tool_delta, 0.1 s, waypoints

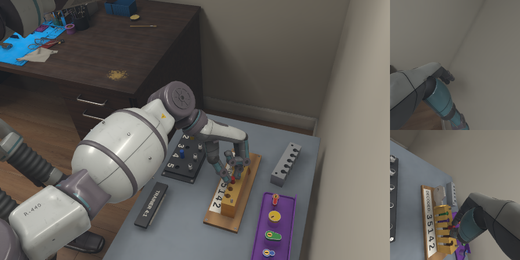R 54 708 545, 15 88 -44, 93 2 36, 0, tips 20 43 153, 25 71 155, 9 55 84. L 45 346 1106, 67 57 -48, -49 -14 -86, 119, tips 21 13 152, 30 -130 154, 6 -130 154. Camera 1642, -4 71 71, 100 6 0

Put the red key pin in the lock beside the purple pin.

R502500502500500500501t501504499i500496499m500500499 L500500499500500500500
